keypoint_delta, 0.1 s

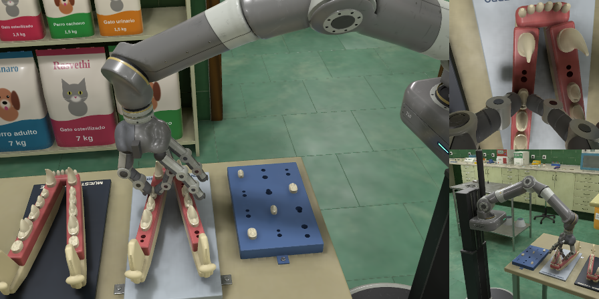R -170 710 849, 5 100 -1, 100 -5 -6, 4, tips 0 -15 176, 30 106 171, 0 12 179, -30 105 171. Base. Camera 1754, -1 59 81, 100 2 0

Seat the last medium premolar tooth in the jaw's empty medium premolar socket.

R500508500505500500496500501t500505498i500500499m500491497r500500500 B500500500
